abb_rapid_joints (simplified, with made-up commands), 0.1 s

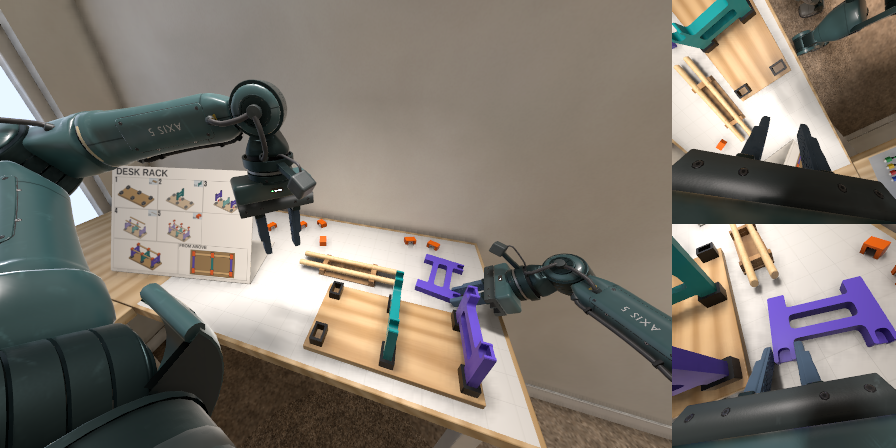R joints 71 19 -78 56 -66 64 -70, 578 -1 18, -5 71 -70, 100 6 0, 29. L joints 146 72 -121 126 -64 100 112, 319 300 227, 0 0 -100, -87 50 0, 39. Torso joints 313. Base. Head 33 32. Camera 104 49 463, 71 46 -53, 54 -84 0
T_ROB_R: MoveAbsJ [71.2,18.6,-77.6,55.8,-66.0,63.9,-69.5], v10, fine, tool0;
T_ROB_R: g_MoveTo 29.1;
T_ROB_L: MoveAbsJ [146.2,72.0,-121.0,125.7,-63.7,99.6,111.6], v10, fine, tool0;
T_ROB_L: g_MoveTo 39.1;
Set_torso [313.5];
Set_base [0.0,0.0,0.0];
Set_head [32.8,32.3];

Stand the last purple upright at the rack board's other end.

T_ROB_R: g_MoveTo 0.1;
Set_base [-0.1,0.1,0.0];
